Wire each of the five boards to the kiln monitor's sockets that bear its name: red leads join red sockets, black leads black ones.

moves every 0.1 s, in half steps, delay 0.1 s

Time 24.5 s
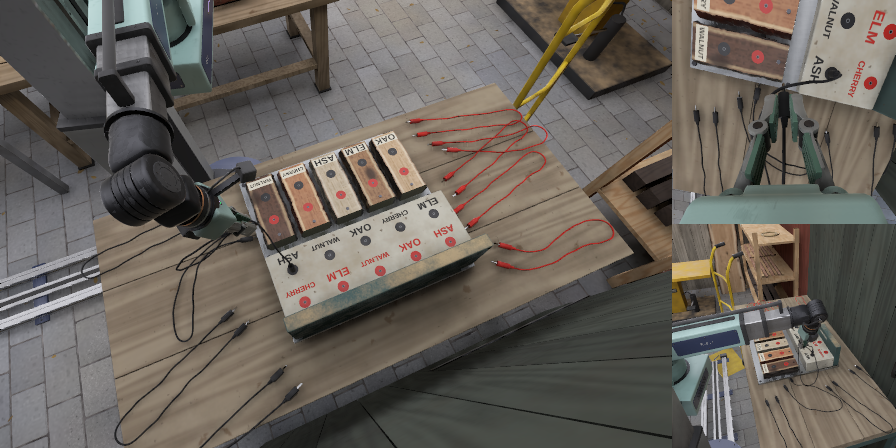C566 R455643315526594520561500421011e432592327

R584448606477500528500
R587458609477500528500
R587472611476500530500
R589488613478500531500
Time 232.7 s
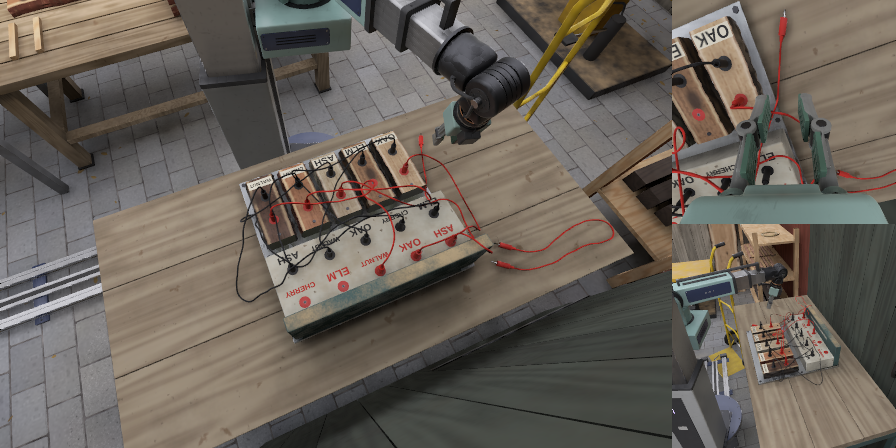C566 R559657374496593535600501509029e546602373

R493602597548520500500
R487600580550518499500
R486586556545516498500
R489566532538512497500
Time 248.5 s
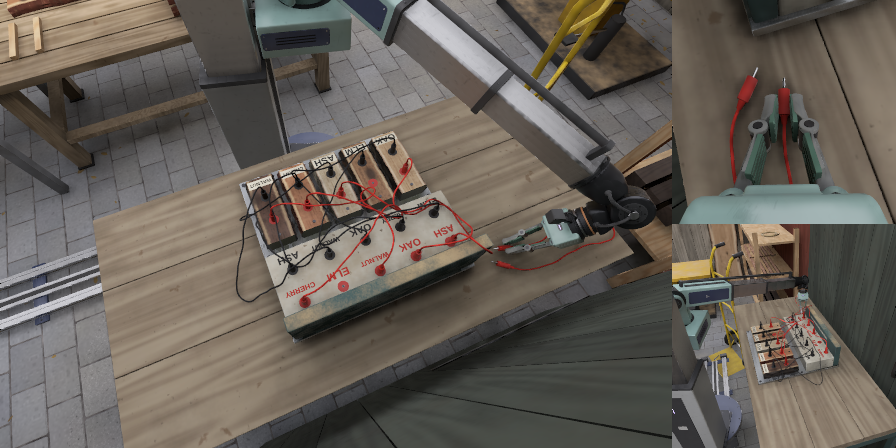C566 R601691320430571491487500599011e622645342

R461402523506486461500
R447390531507484457500
R433390539507484457500
R422394543508484458500
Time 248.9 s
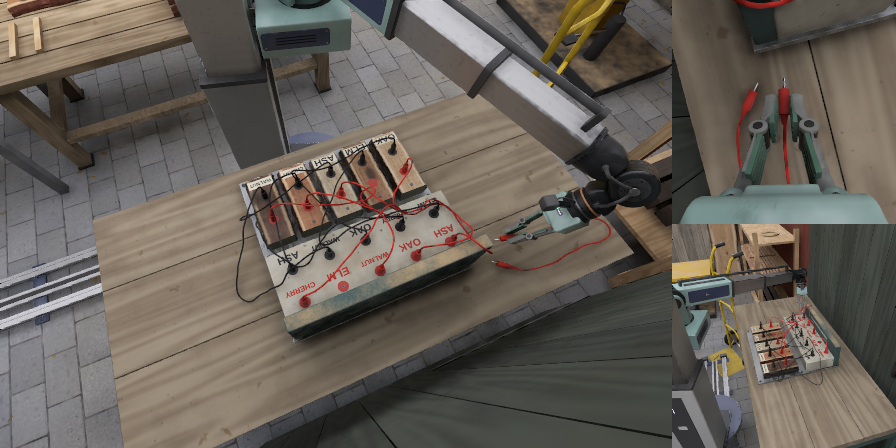C566 R596677323445583490481500598011e609626346

R414398546510484459500
R409404550510486462500
R405408552510486462500
R400414551512486463500
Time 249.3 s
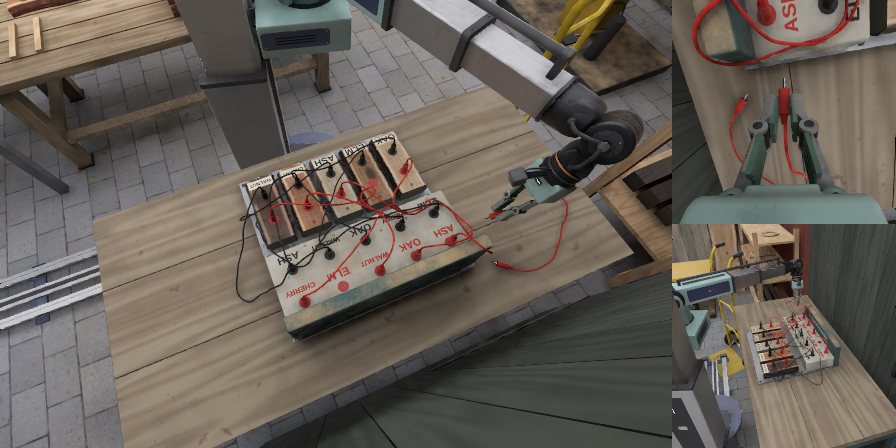C566 R582660330467594490472500596011e584606354

R397418551512486463500
R392424552513486464500
R389430555514486463500
R385438554514486463500
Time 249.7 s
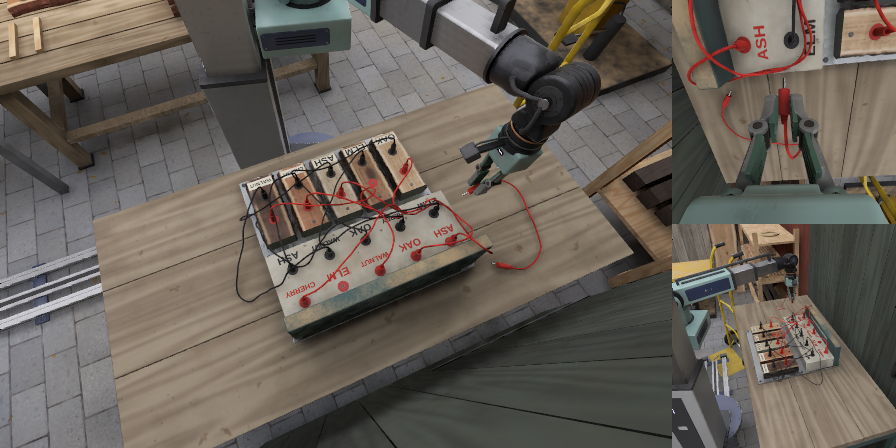C566 R568648337485599494466500594011e558592361

R382448554516486461500
R379462554519484461500
R381476553520484459500
R386498549521484458500
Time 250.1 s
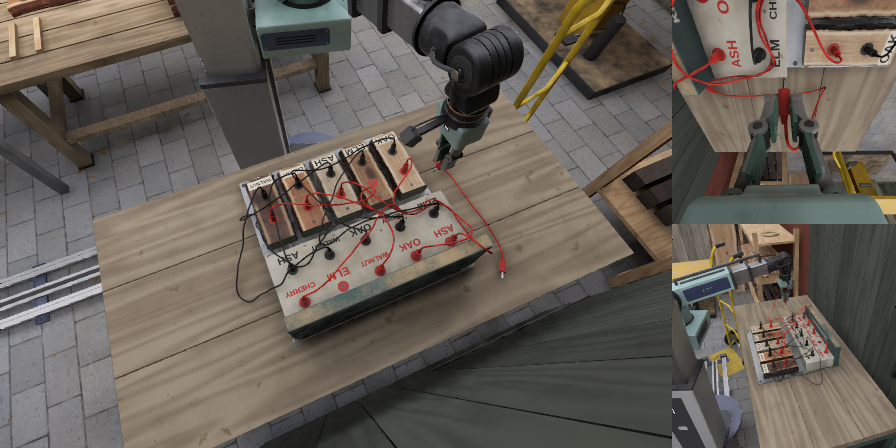C566 R547637346509600504457500590011e531585366

R394518546524484458500
R403542540524484458500
R415564532525484459500
R430590523524486460500
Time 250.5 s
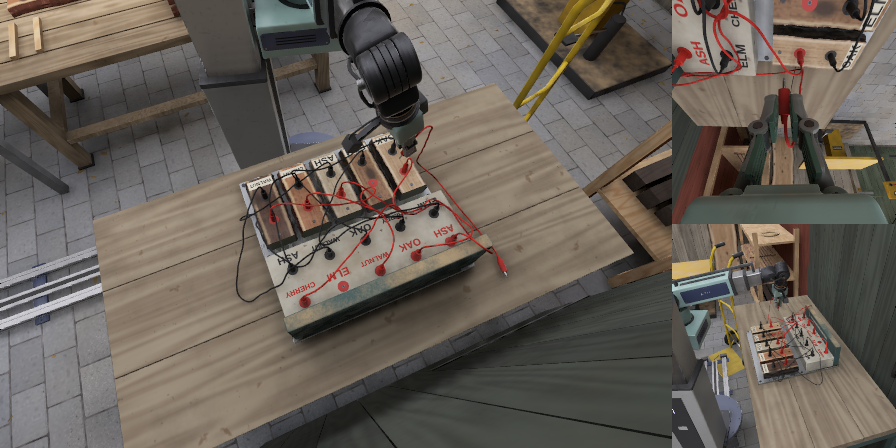C566 R529639353531593518449500586011e505589367

R445610517526486462500
R460626509523486465500
R472630503521488468500
R483612499517490475500
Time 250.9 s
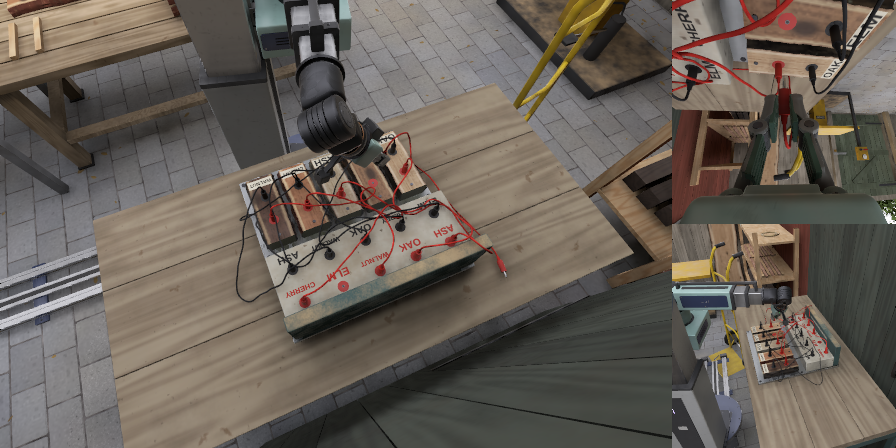C566 R519655357548581534442500582011e489608362

R490586497514494483500
R494550498508496491500
R498524499
hold
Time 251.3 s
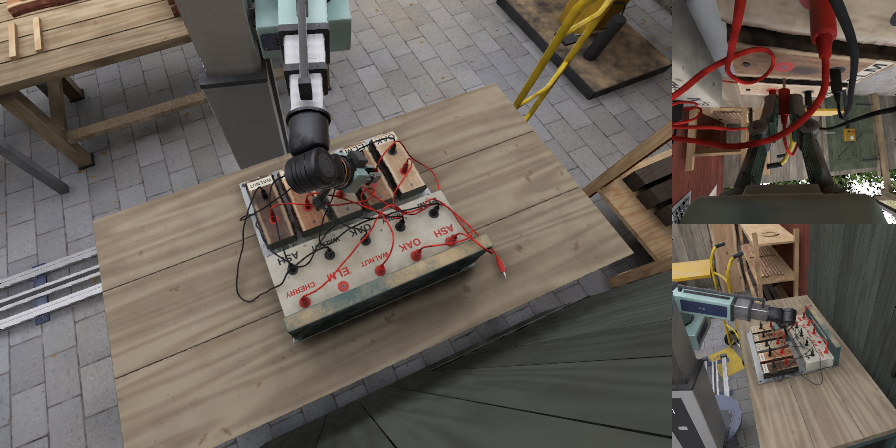C566 R517670356555572543439500579011e484626356

hold
hold
R500504500
R499508502
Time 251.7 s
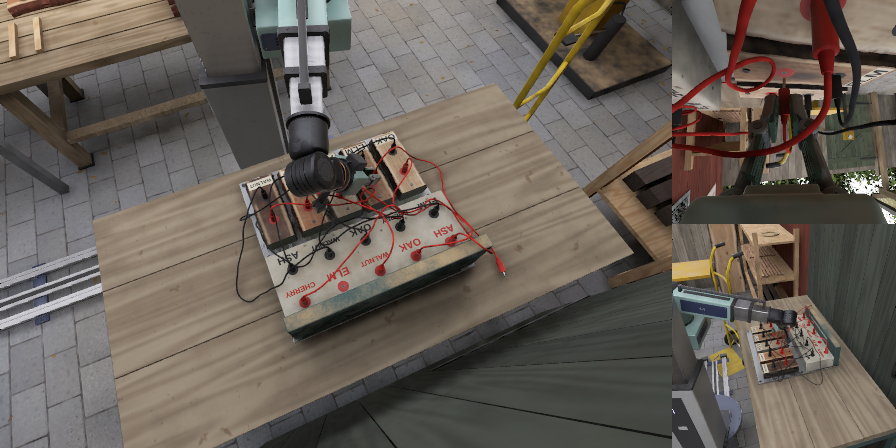C566 R517671356556571544438500579011e484627356

R499518502
R499526502
R500534500
R500538500
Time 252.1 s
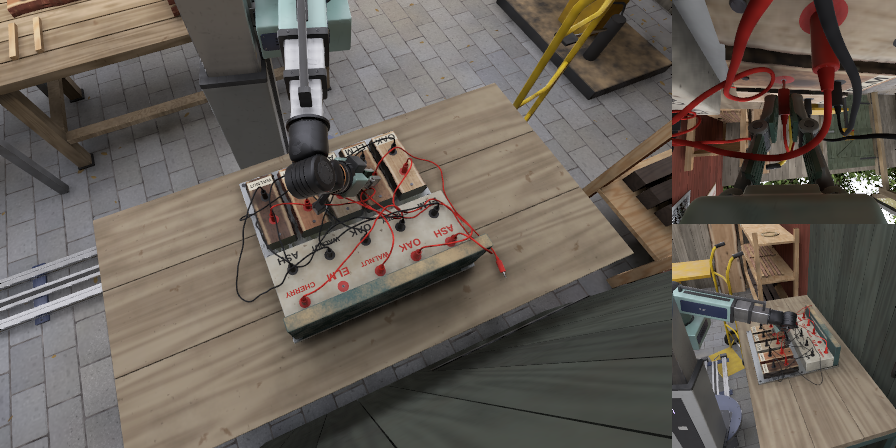C566 R517674356556570544438500579011e484629356

R500530500
hold
R500508500
R500500500
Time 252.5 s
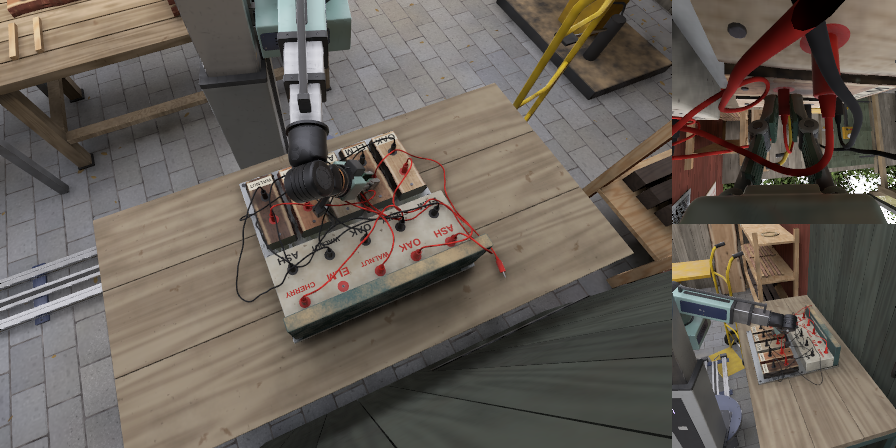C566 R517676356557569544438500579011e483632355

hold
hold
hold
R500500500499500502518
hold
